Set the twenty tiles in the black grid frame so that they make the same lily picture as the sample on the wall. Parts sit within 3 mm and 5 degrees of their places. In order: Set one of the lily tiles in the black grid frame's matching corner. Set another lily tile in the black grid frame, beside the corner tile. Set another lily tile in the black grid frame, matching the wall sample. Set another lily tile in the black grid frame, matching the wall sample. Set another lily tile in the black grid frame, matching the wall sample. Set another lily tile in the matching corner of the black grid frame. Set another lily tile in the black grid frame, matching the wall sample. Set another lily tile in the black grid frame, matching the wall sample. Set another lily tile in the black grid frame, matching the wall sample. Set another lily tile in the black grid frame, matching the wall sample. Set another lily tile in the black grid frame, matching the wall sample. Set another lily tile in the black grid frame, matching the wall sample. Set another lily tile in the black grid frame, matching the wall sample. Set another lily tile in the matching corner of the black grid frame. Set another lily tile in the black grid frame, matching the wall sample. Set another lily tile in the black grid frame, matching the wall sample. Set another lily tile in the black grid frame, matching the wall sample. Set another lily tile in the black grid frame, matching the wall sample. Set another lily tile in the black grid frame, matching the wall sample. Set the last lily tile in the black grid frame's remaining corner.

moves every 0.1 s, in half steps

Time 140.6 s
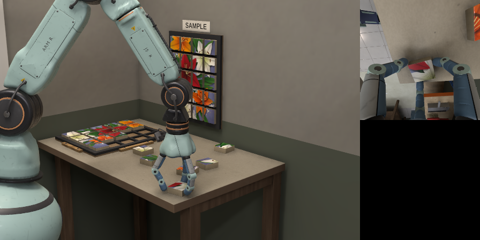C514 R494629575500600500599500512059t500464647i532519647m467519647e442497582

Rt500501500i499500500m501499500
Rt500503499i496497499m504497499
Rt500506498i492495498m508495498
Rm508496498
R500492500t500506499i492495498m508496498
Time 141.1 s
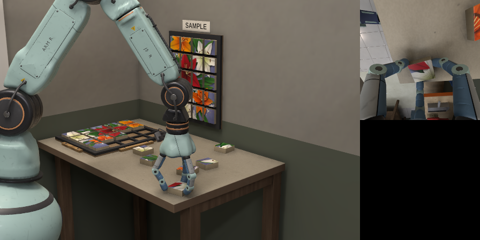C514 R494629575500600500599500512056t500465646i531518647m468519647e442497582

R498482504500498500500
R494462517500496500500
R488444536501494503500m507495498
R475450574500494504500
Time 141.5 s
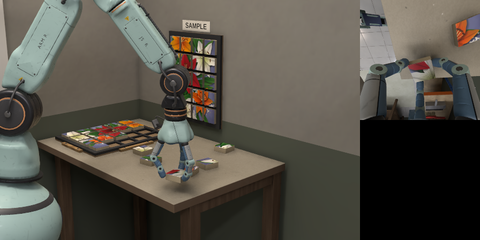C514 R492620581499600500599501515056t500465647i531518647m468519646e435494583

R463468611499494506500
R459480629501494507500
R458486630503496508500
R458488630503498508500
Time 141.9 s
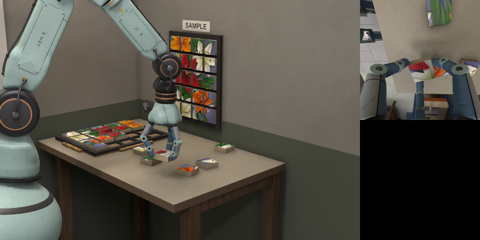C514 R483616608495600499598505519056t500465647i531518647m468518646e428491590

R457490632503498508500
R456494634503498508500
R456496634503502508500
R457498632501504507500
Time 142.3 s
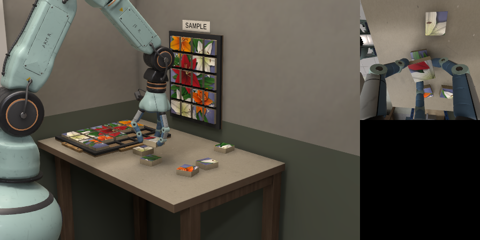C514 R474614637490600500598510518056t500465647i531518647m468518646e427493598

R456500636501506507500
R456502636502508510500
R456502634502510510500
R460504631501514507500
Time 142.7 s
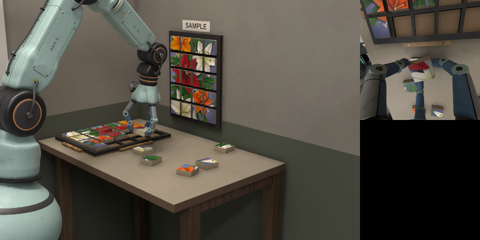C514 R464614666485599500598515512056t500465647i531518647m468518646e429499610

R456506634501516507500
R457510632500516509500
R459514629499516508500
R466518608499516506500
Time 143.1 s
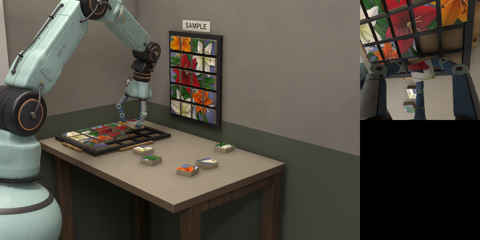C514 R454616694480598500598520500056t500465647i531518647m468518646e430510626

R471520588500514504500
R482518553501508503500
R494516523502504501500
R499508506
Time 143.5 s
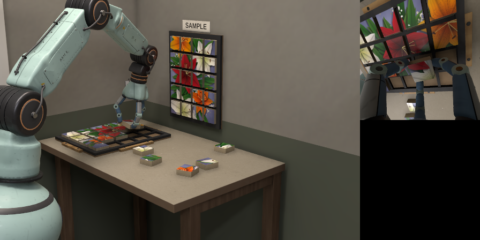C514 R451620704478598501597522494056t500465647i531518647m468518646e430517634

hold
hold
hold
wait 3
R500512500499502502500
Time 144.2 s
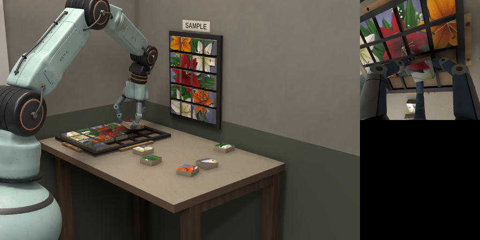C514 R451620704478598501597522494056t500465647i531518647m468518646e430517634

R500522500501502503500
R500524500502502501500
R501520498
R500516500
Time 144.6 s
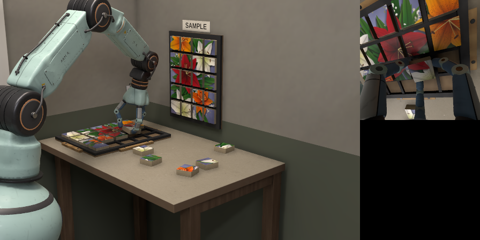C514 R451625704477597502597523493056t500465647i531518647m468518646e431519635

R502510501
R504506500
R510504498499500497500
R504506500498500490500
